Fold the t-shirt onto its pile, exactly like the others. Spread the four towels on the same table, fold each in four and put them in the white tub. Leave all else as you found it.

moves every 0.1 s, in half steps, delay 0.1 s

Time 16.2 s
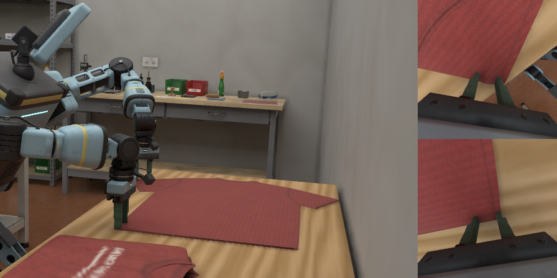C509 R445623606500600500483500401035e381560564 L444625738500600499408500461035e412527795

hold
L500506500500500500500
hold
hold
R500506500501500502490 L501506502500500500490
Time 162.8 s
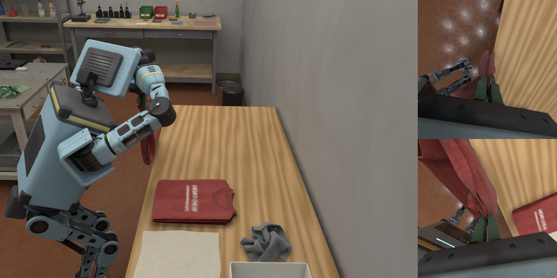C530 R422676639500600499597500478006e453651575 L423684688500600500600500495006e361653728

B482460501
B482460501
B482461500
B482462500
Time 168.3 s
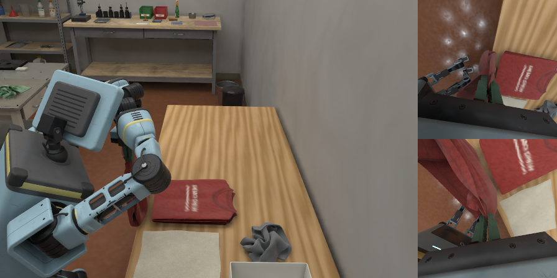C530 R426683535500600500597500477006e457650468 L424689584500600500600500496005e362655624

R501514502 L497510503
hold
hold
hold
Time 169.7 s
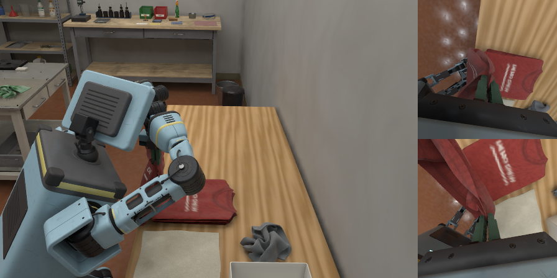C530 R454686537500600500597500477006e484652470 L452691586500600500600500496005e386657626

B534485501
B520491500
B507497500
hold
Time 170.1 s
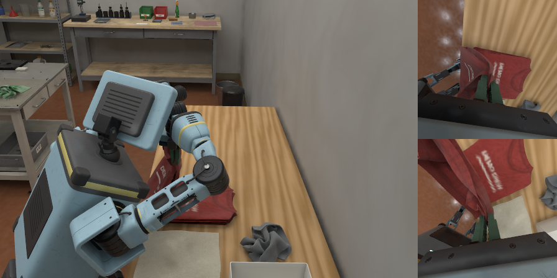C530 R469686537500600500597500477006e501652471 L467692587499600500600501496005e403657627

hold
hold
hold
hold
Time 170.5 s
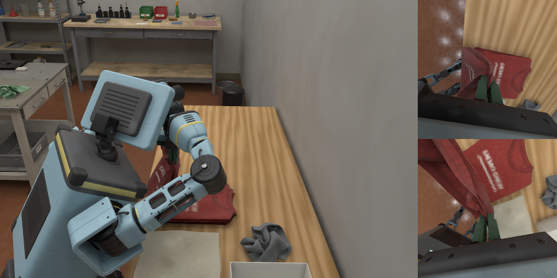C530 R467686537500600500597500477006e500652471 L465691587500600500600500496005e403657627

hold
hold
hold
hold
R508500499 L508500499
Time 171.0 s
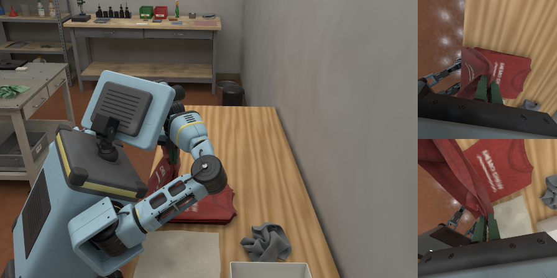C530 R468686537500600500597500477006e501652471 L465691587500600500600500496005e403657627

R517500500 L517500500
R523502500 L523500500
R528502501 L528502501
R532502502 L532502500
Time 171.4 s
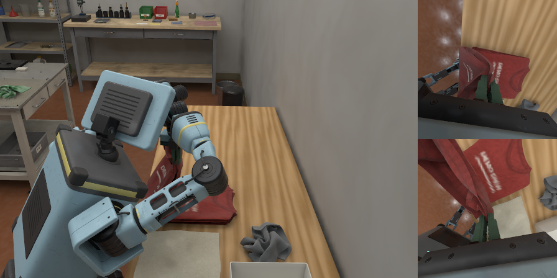C530 R471686537500600500597500477006e501653470 L469691587500600500600500496005e405657626

R532502502 L532502502
R532504500 L532502502
R530504500e501492489 L530502500
R530506500e498482482 L527506499
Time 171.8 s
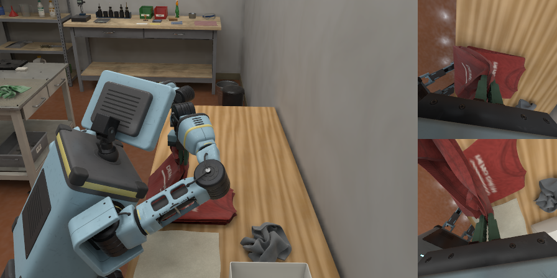C530 R478687538500600500597500477006e503655468 L476692587499600500600501496005e411657624

R527508499501500502500e502494487 L525510500500498500500
R525514500e507510491 L523514500501498502500
R526520502499500504500e508514493 L523518500501500502500
R523526500 L523524500499500503500
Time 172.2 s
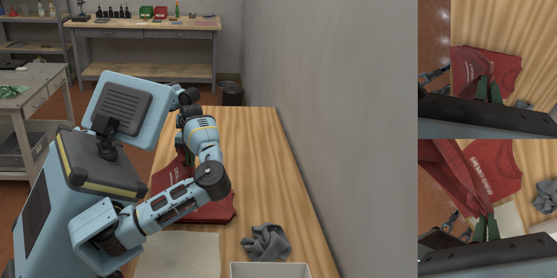C530 R484689538499600500597501477006e503654465 L481694587499600500600501497005e415658621

R523528500499500503500 L522526501499500504500
R522526501501500502500 L522526501
R521526499501500504500 L519526500501500502500
R521526499 L519524500499498504500
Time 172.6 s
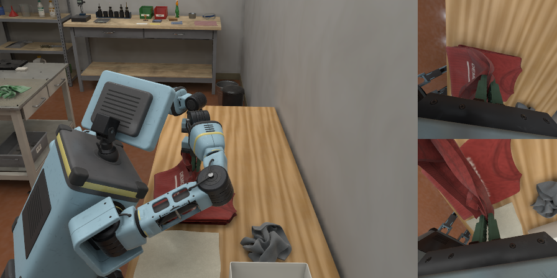C530 R489695538496600500597504477006e505658464 L486700587496600500600504496005e420660619

R523524500499500503500 L519522500
R522524501499500504500 L519524500501500502500
R519524500 L517524500501500504500e517502488
R519526500501500502500 L517524500499500504500
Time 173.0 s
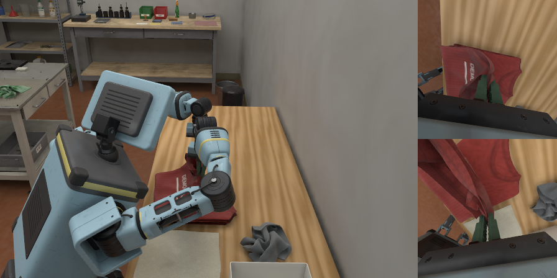C530 R494700538493600500597506477006e507662463 L491705587494600500600506496005e424663617

R520526502499500504500 L517522500499500503500
R519524500 L515522501
R515520499 L513520502501500502500
R511516501501500502500 L511516501
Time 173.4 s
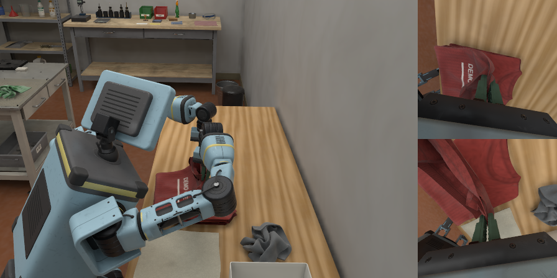C530 R498706538491600499597509477006e509666463 L494710587491600500600509496005e427665615

R509512501 L506510500501500502500
R504506501
hold
L500500500
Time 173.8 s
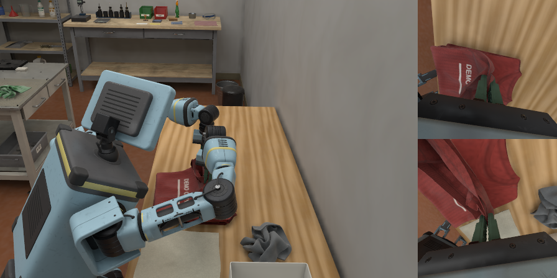C530 R500709538490599500597510477006e509668462 L496713587490599500599510496005e429666614

hold
hold
hold
R504506499 L504504499499498503500
R508512499501500502500 L506510500
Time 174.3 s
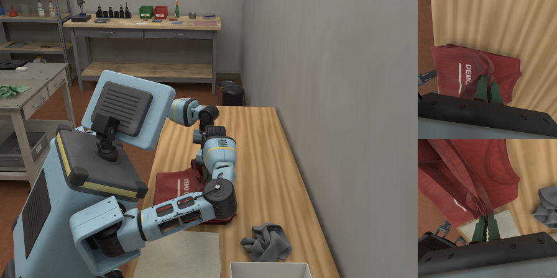C530 R500709538490599500597510477006e509668462 L496713587490600500599510496005e429666614

R515518499 L511516501
R517520500499500503500 L513520500501500502500
R517524500499500503500 L515522499
R517526500501500502500 L515522501499500503500
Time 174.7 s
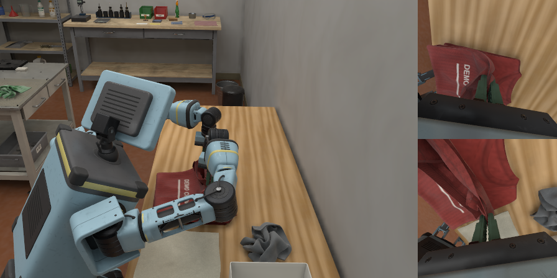C530 R503712538488599499597511477006e510670462 L498716587488599499599512496005e431668612

R517526500501500502500 L515524501499500504500
R517528500499500503500 L517524500
R517528500499500503500 L516524499501500502500
R516526499501502504500 L515524499499500503500
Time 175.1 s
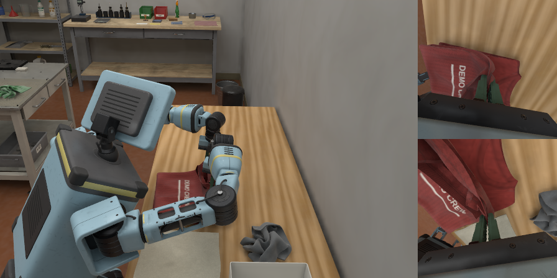C530 R507718538486599499596513476006e510674462 L501721587486599499599514496005e435671609

R516528499501502504500 L515524501499498504500
R517528500499500504500 L515524501499500504500
R517528500499500504500 L515524501499500504500
R517528500499502504500 L515524501499500504500
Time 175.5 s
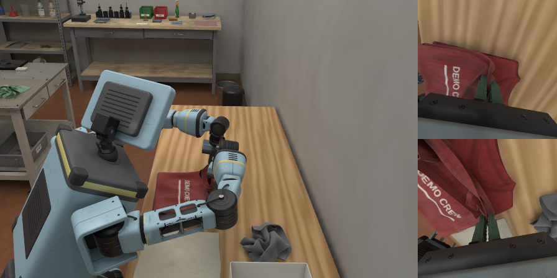C530 R510724538483599499596516476006e511678462 L505727587483599499599517496005e439674606

R515528499499502504500e501510502 L515524499501500504500
R513528500499500504500 L512526498501500504500
R513528500499500504500 L511526501500500506500
R511530501499500504500 L511526501
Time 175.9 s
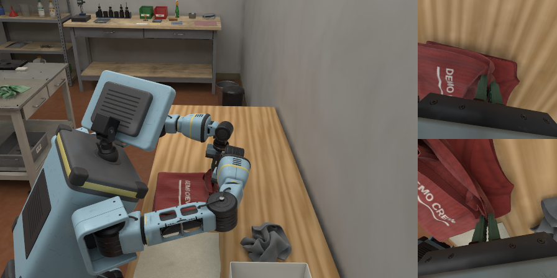C530 R514730538480598499595519475006e511681463 L508732587480598499598520496005e443678601

R508528499 L508524499499500504500
R508524499501500502500 L506520500
R506518500501500504500e500522500 L506518498501498504500
R502514499e500530500 L504514501
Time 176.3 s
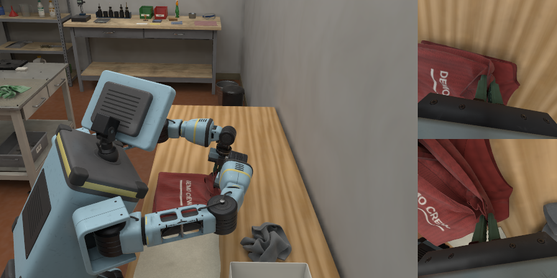C530 R516736538477597499594522474006e511685463 L510738587477597498597523496005e446682597

R502510499498500501500e499522503
hold
R500500500
hold
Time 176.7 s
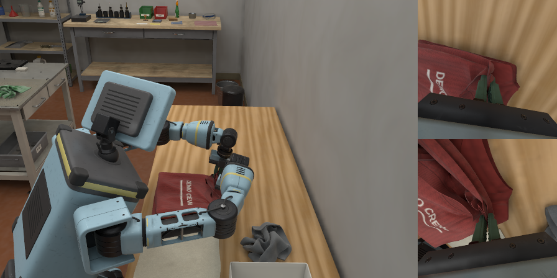C530 R516738538476597499594523474006e511689464 L510739587476597499597524497005e447683595

hold
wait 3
R501500497500502500500 L504500499
R502500495500504500500 L508498497
R504498494500506500500 L514498497
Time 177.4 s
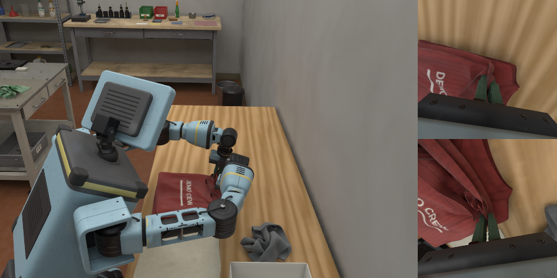C530 R516738538476597499594523474006e511689464 L511739587476597499597524497005e447683594

R506496492500508500500 L518496496
R505496490500508500500 L520496495
R505498490500508500500 L518496496
R506498492 L511498496
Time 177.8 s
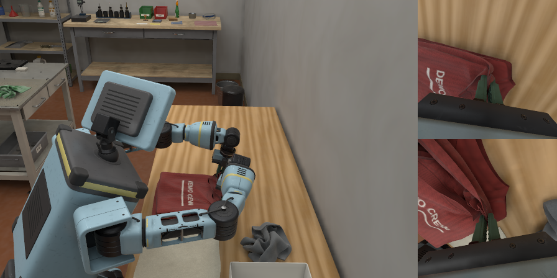C530 R517737536476597500592523469006e512689461 L514738586476597498597524497005e450683588

R503498497500502500500 L508500497
L504500501
hold
hold
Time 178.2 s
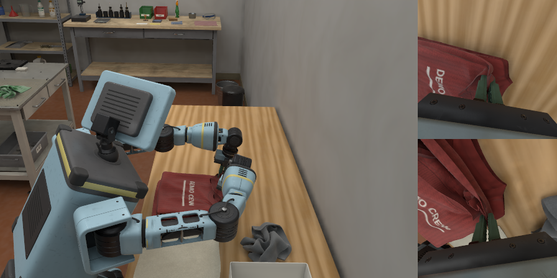C530 R518737535475597501591523466006e512689460 L516738585476597498597524497005e452684582

hold
hold
hold
R502500499500502500516 L500500500500500500517
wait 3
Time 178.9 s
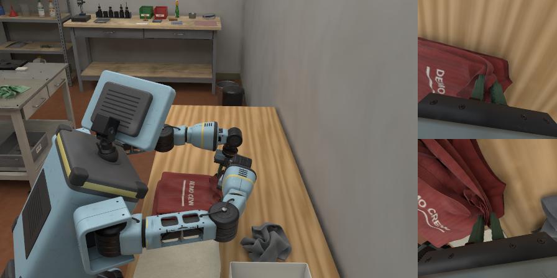C530 R518737535475597501591523466021e512689460 L516738586476597499597524497021e452684583

hold
hold
hold
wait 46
R502492499499500498500 L500492500499502498500
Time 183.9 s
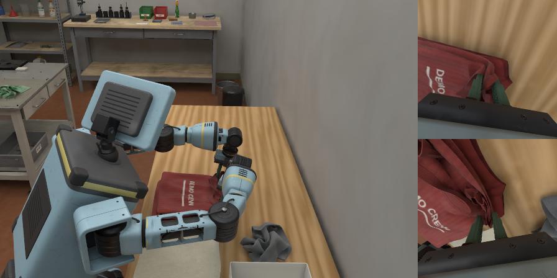C530 R518737535475597501591523466022e512689460 L516738586476597499597524497022e452684582

R508480499499500496500 L502480499501502496500
R511468501498502494500 L503466501501500491500
R513460500495504493500 L502460499500500487500e480462541
R509456501495510491500 L501456502498510488500e477464538
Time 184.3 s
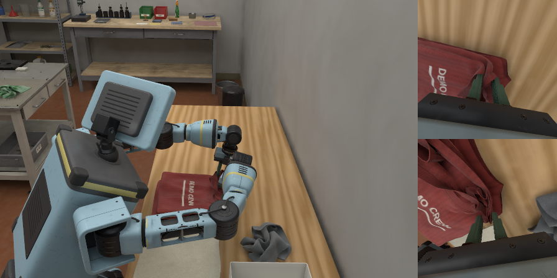C530 R520733535478598500591521465022e512686460 L516734585479598499598521496022e451681586

R503458501497520491500 L498456501499522490500e481468530
R496460499497526491500 L496460499497530491500
R491458499497528491500 L491458499497534491500
R485468499495530493500 L485468499497536492500
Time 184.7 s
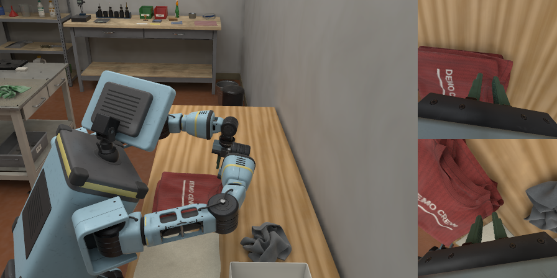C530 R520723535485599500587513452022e512680460 L516724586488599500598512481022e446673594

R485474499495530493500 L483474500497536492500
R483482500495530493500 L483484500495536493500
R481492500497530492500 L480492498496536495500
R477500500498530494500 L475498500499536496500
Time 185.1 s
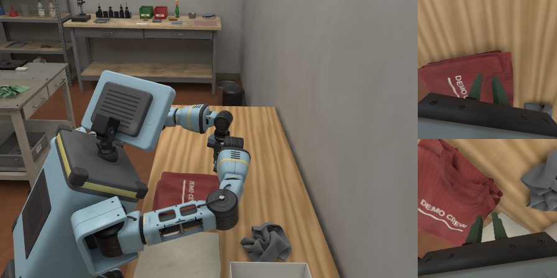C530 R517717535491600500574507433022e511676460 L513719585494600500589505455022e441670602

R472502499499532496500 L471502502499536498500
R468502500499532496500 L468504505499536498500
R465504504499532496500e499488498 L463506504499536498500e468498535
R459508504499532496500 L458508506499536498500e466496535
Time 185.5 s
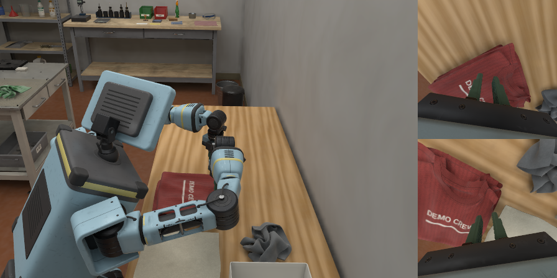C530 R511718535495600500556503417022e511675458 L507719586497600501573503432022e435671609

R456510502499530496500 L456510507499534498500
R456512502499530496500 L454510507497534499500
R459512504499528496500 L456512507497532499500
R465514504499522498500 L464514506499526498500
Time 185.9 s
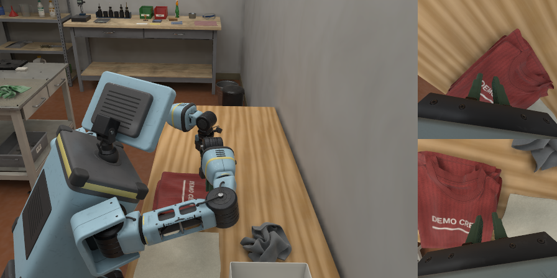C530 R502720535499600500534501406022e511673459 L497721587499600501552501415022e426671618

R473512503499516498500 L473512503500518500500
R483508500500510500500 L484508501500510500500
hold
L498500501
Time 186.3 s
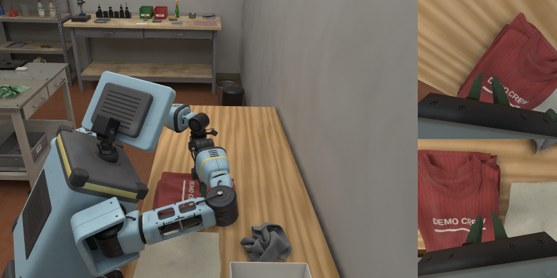C530 R496722536500600500522500402022e511673461 L491723588500600500539500408022e421673622

L500500500
R500502500500500500528 L500500500500500500528
R510502503 L512500498500504500500
R527502505500504500500 L530502494500508500500
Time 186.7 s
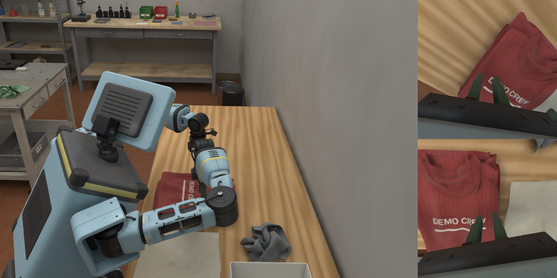C530 R495722536500600500521500402028e511674460 L490723588500600500538500408030e421673622

R543504508500508500500 L545506491500514500500
R552510510500508500500 L557510489500518500500
R555516511500510500500 L561514487500520500500
R555520511499512498500e499504509 L557518489500522500500e547504458
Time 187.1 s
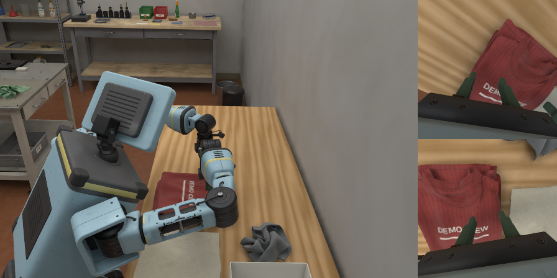C530 R504723538500600500517500401050e511675461 L500724587500600500529500404050e428674617

R546524510499510498500 L550524491500524500500
R534528507500510500500 L538528493500524500500
R520534504500510500500 L524534496502520499500
R510534503500508500500 L512536498501514497500
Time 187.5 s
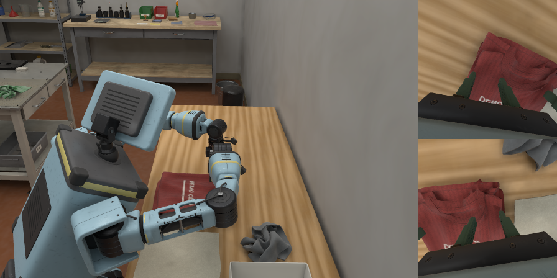C530 R514729539500600499509499400050e511677463 L510730584499600500512500401050e437677608

R503540501 L502540499499508498500
R500546500 L498546501
R499542498 L500542500
R500534500 L500534500
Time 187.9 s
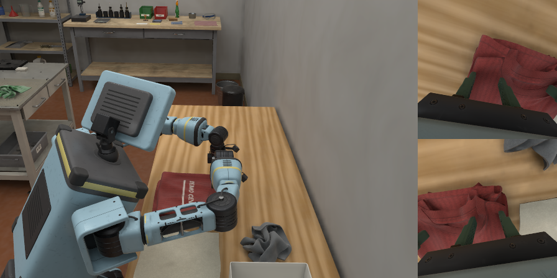C530 R515738540499600499505499400050e511682463 L512739584500600500504500400050e438682608

R500520500 L500520500
hold
hold
hold
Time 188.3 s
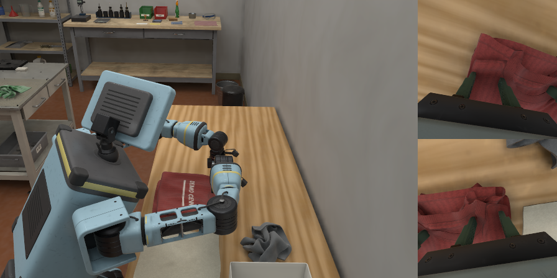C530 R515742540499600499505500400050e511684463 L512743584500600500504500400050e438684608

R500500500 L500498500
R500488500 L500486500
R500474500501500497500 L503472501
R500464500 L502462499e502474495
R499460498 L497460499
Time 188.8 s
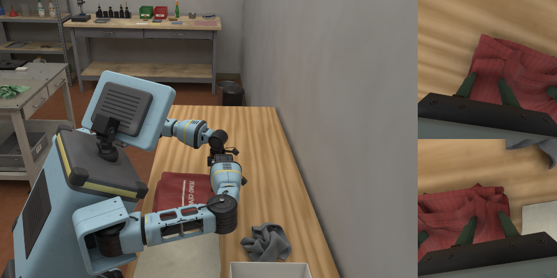C530 R515740540500600500505500400050e511683463 L512740584500600500505500400050e438683608

R491470499 L490470501
R480486498 L479488501
R462490500 L463492502500498500500
R444492498 L444492503
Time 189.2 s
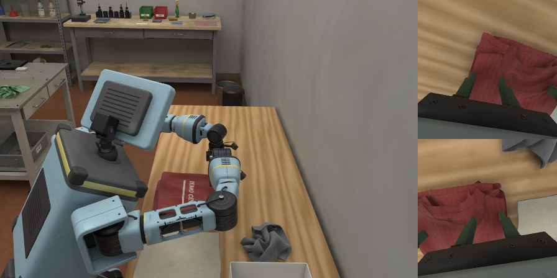C530 R513733539501600500505500400050e511679462 L510734584500600500504500400050e436679609

R429494497 L429494503
R422494495 L422494502e443494549
R422496495e496492508 L422496502e447490544
R428496495e496490512 L427498502
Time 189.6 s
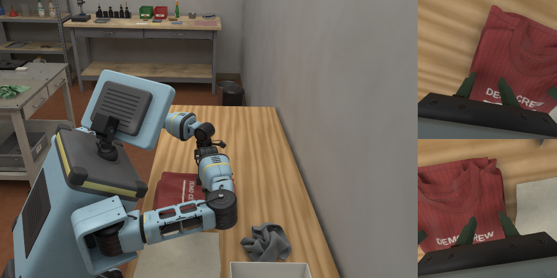C530 R498732539501600500505500400050e511678463 L495732585501600500505500400050e426678620

R442496497e496492512 L442496503
R457502498e497496510 L454502503
R477508500 L475508500
R489520499 L491520499
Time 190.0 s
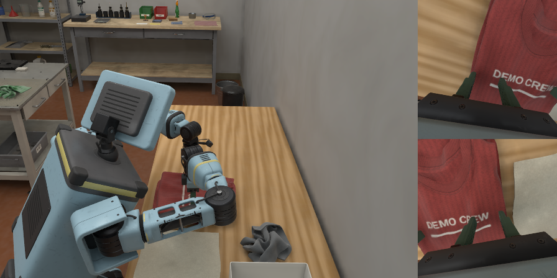C530 R485731538501600500505500400050e510676465 L482732586501600500505500400050e416677626

R497534499 L500536500
R500546500 L500546500
R500544500 L500542500
R500532500 L500532500
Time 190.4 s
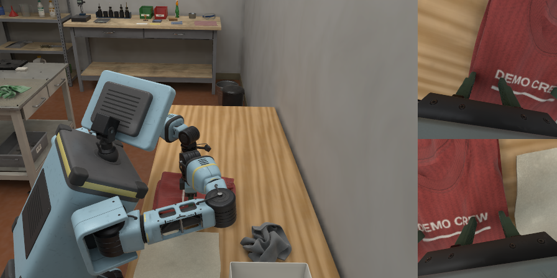C530 R484739538501600500505500400050e510680466 L480739585500600500505500400050e415681627

R500518500 L500518500
hold
hold
hold
hold
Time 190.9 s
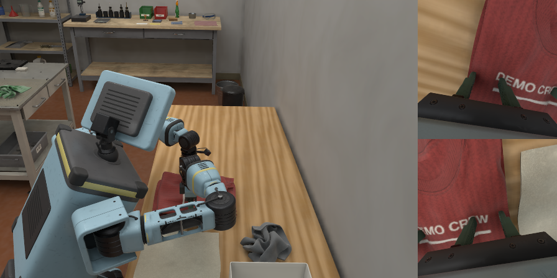C530 R484742538501600500505500400050e510683466 L480743585500600500505500400050e415683627

R502488499 L500486500
R502472499 L501472502
R502462499501500502500 L501462502500502500500e499474498
R498460501 L498460501
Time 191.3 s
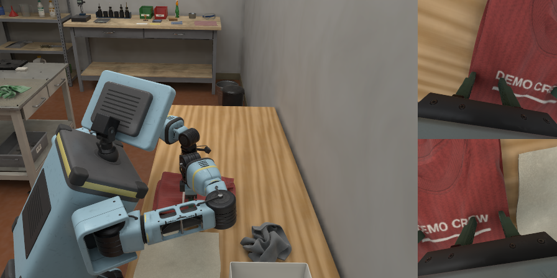C530 R484739538501600500505500400050e510681466 L480739586500600500505500400050e415682627

R492470501 L490470497
R478484499498500501500 L478486499
R461492497 L460492499
R444492496 L442492499
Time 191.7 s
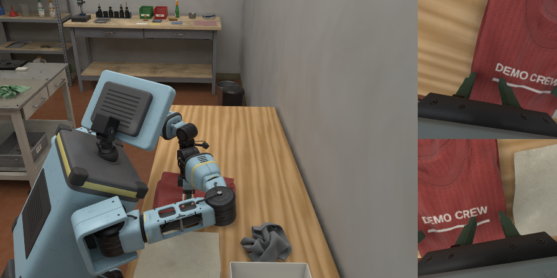C530 R481733538500600500505500400050e510678466 L477734585500600500504500400050e413678628

R430492494 L429494497
R424494495 L423496497
R424498495e485486535 L423498497
R428498495 L427498496
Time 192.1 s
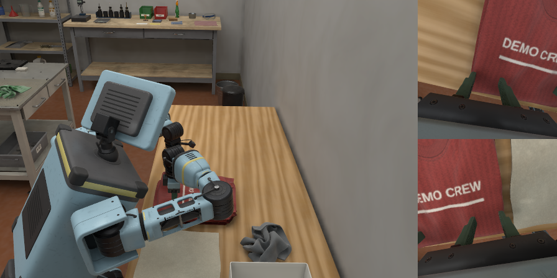C530 R465732537500600500505500400050e508677471 L461733585500600500504500400050e402678633

R442498497 L439498496e455496509
R454500497 L455500499e463494509
R474508498 L475508500
R491518499 L489518499
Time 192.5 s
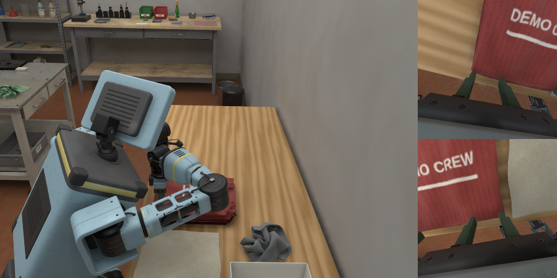C530 R453732536500600500505500400050e505674478 L449732585500600500504500400050e392677636

R500534500 L497534499
R500546500 L502546499
R500542500 L502544499
R500532500 L500532500
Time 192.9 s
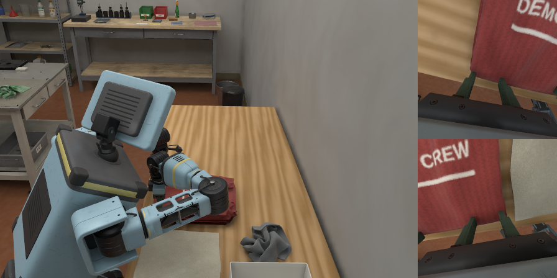C530 R453740536500600500505500400050e505678479 L448740584500600500504500400050e391681637

R500518500 L500516500
L500506500
hold
hold
R501482497 L501482504
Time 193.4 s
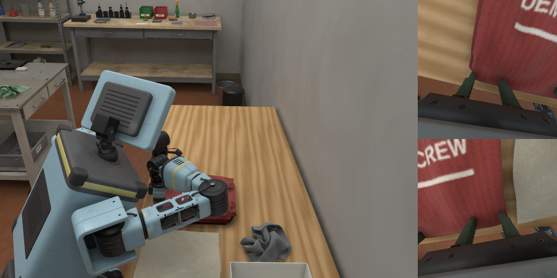C530 R453743536500600500505500400050e505681480 L448743584500600500504500400050e391683637

R502460495 L502460506
R506444492 L503442509500498500500
R506434487e499482492 L503436514e491468499
R507432478 L504438518500496500500
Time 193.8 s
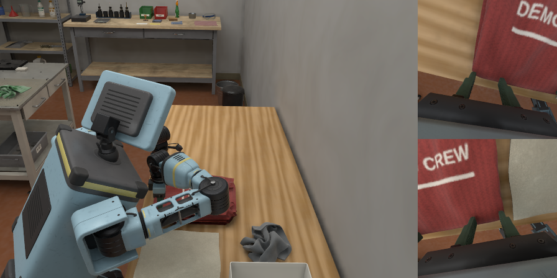C530 R453735535500600500505500400050e505677478 L449736586500600500505500400050e390680637

R511434471e505446465 L504442524500492500500
R515436463 L500446532500492500500
R516436454 L500448536500492500500
R521442444 L501452540500492500500
